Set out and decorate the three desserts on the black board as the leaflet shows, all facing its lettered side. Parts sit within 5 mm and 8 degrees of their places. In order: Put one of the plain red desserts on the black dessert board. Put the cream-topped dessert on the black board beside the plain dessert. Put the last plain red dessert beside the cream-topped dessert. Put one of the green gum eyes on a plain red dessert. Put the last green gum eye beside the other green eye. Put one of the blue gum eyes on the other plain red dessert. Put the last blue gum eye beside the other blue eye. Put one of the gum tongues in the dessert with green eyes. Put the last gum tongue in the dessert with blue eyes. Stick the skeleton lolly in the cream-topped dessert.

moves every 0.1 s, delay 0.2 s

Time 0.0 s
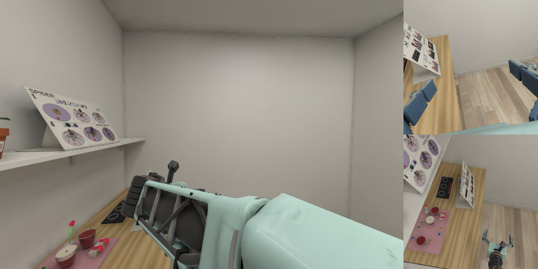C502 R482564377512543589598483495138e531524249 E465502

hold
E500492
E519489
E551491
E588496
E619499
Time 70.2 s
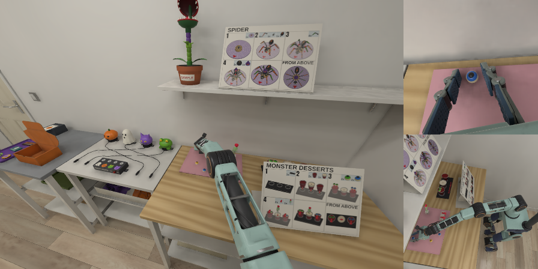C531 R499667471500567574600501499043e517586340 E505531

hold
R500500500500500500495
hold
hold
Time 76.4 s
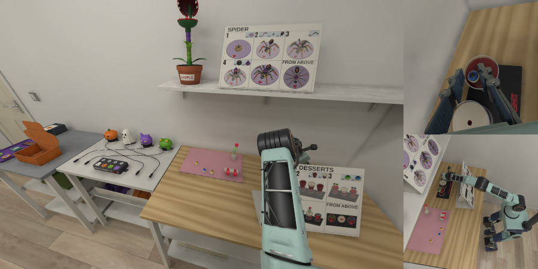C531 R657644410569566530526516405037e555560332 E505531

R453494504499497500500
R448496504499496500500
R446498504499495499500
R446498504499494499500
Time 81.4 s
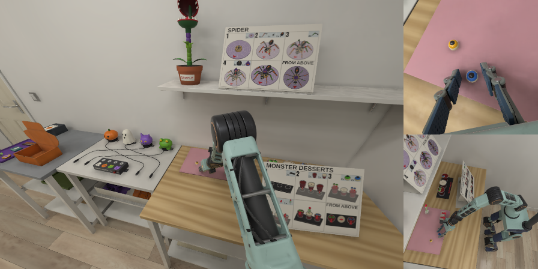C531 R505667416479579557594500533036e518543321 E505531

hold
R500500500500500500494
hold
hold
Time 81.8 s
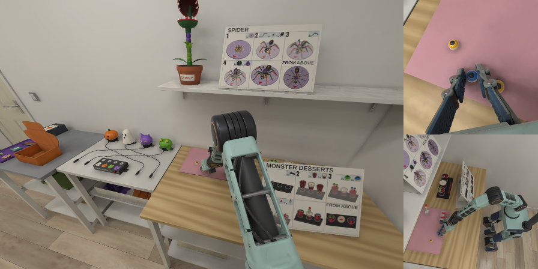C531 R505667416479579557594500533023e518543321 E505531

R501490500
R503481500500501500500
R514478500500504500500
R527481500500508501500
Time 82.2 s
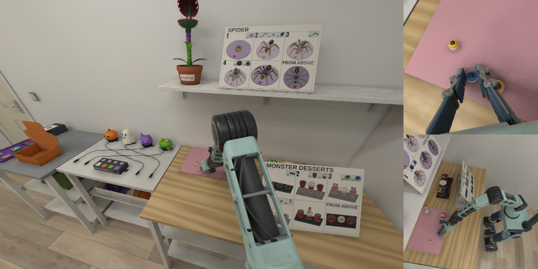C531 R505663416480579558594500533023e521540320 E505531

R540484500500512501500
R549486501500515501500
R552487502500516501500
R553488501500516500500
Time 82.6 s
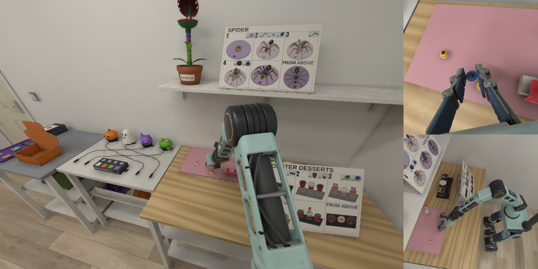C531 R519656417487579560598501519023e528535316 E505531

R553488500500516500500
R554488500500517500500
R554489500500517500500
R555491499500517500500
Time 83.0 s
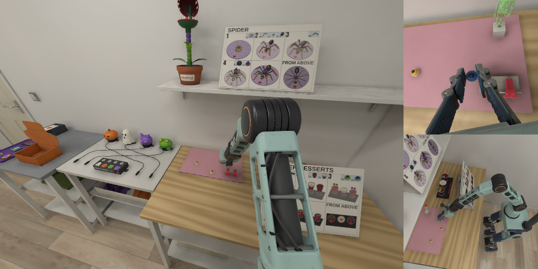C531 R545650417504579562600502492023e539532313 E505531

R555492498501518501500
R553493498501518501500
R553493498500518500500
R555494498500518500500
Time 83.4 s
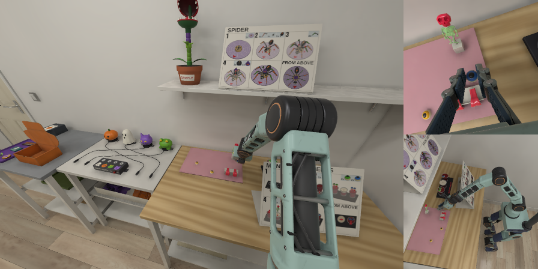C531 R569646416519578559594503466023e549531312 E505531

R554495497500518500500
R555495497500518500500
R554494497501517500500
R554495496501516500500
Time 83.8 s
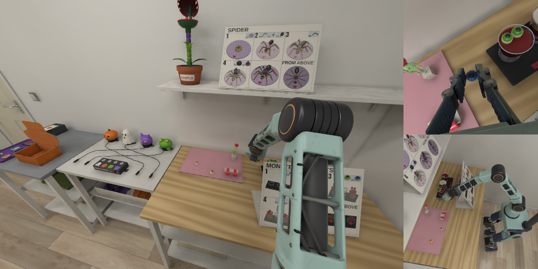C531 R593644415534579552581504441023e557534312 E505531

R554496496501515500500
R554496495500514500500
R553497495500513500500
R554497494500512500500
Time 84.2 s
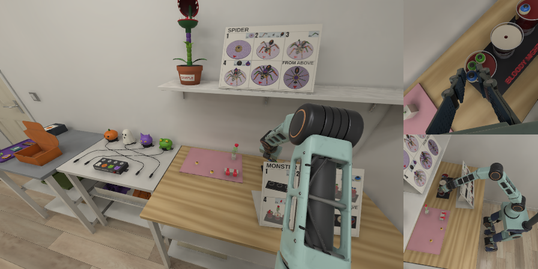C531 R616642413544579543565505424023e565538313 E505531

R556498494501510500500
R555499494501509500500
R553499493501509500500
R552499493500508499500
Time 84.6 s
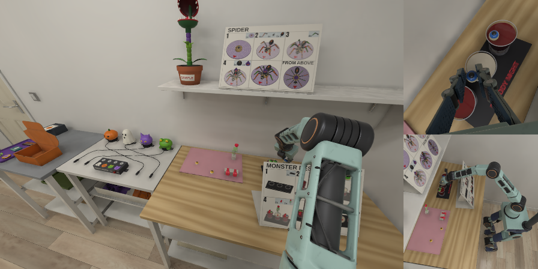C531 R637641411549579537554506416023e576545314 E505531

R548501494500507499500
R542504495501506500500
R529505497
R518505498500501499500
